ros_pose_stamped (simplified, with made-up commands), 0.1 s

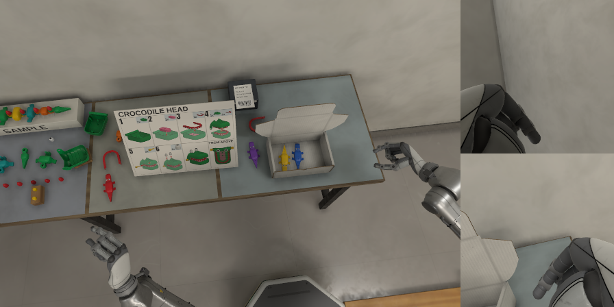R 602 -289 181, 22 73 -64, 96 -28 0, 22, tips 14 24 134, 17 77 135, 7 47 80, -11 43 71. L 432 623 332, 68 71 17, -33 50 -80, 26, tips 14 -21 134, 16 -80 135, 7 -47 80, -11 -44 72. Base. Camera 253 254 1209, 39 -3 -92, -13 -99 -2
right_pose: {position: {x: 0.6021, y: -0.2890, z: 0.1813}, orientation: {x: -0.725, y: -0.544, z: -0.339, w: 0.252}}
right_gripper: {position: 0.0219}
right_thumb: {thumb_x: 0.0143, thumb_y: 0.0242, thumb_z: 0.1338}
right_index: {index_x: 0.0166, index_y: 0.0774, index_z: 0.1354}
right_middle: {middle_x: 0.0066, middle_y: 0.0473, middle_z: 0.0798}
right_ring: {ring_x: -0.0106, ring_y: 0.0430, ring_z: 0.0714}
left_pose: {position: {x: 0.4316, y: 0.6235, z: 0.3322}, orientation: {x: -0.498, y: 0.411, z: -0.053, w: 0.762}}
left_gripper: {position: 0.0262}
left_thumb: {thumb_x: 0.0137, thumb_y: -0.0211, thumb_z: 0.1341}
left_index: {index_x: 0.0161, index_y: -0.0803, index_z: 0.1354}
left_middle: {middle_x: 0.0067, middle_y: -0.0468, middle_z: 0.0801}
left_ring: {ring_x: -0.0108, ring_y: -0.0437, ring_z: 0.0715}
base: {forward: 0.0000, left: 0.0000, turn_left: 0.000}

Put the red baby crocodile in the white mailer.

right_pose: {position: {x: 0.6021, y: -0.2891, z: 0.1812}, orientation: {x: -0.725, y: -0.544, z: -0.339, w: 0.251}}
right_gripper: {position: 0.0220}
right_thumb: {thumb_x: 0.0146, thumb_y: 0.0240, thumb_z: 0.1338}
right_index: {index_x: 0.0165, index_y: 0.0765, index_z: 0.1353}
right_middle: {middle_x: 0.0065, middle_y: 0.0475, middle_z: 0.0800}
right_ring: {ring_x: -0.0106, ring_y: 0.0430, ring_z: 0.0711}
left_pose: {position: {x: 0.4425, y: 0.6311, z: 0.3110}, orientation: {x: -0.575, y: 0.402, z: -0.131, w: 0.701}}
left_gripper: {position: 0.0261}
left_thumb: {thumb_x: 0.0133, thumb_y: -0.0213, thumb_z: 0.1340}
left_index: {index_x: 0.0160, index_y: -0.0805, index_z: 0.1354}
left_middle: {middle_x: 0.0066, middle_y: -0.0469, middle_z: 0.0795}
left_ring: {ring_x: -0.0108, ring_y: -0.0437, ring_z: 0.0718}
base: {forward: 0.0001, left: 0.0000, turn_left: 0.000}
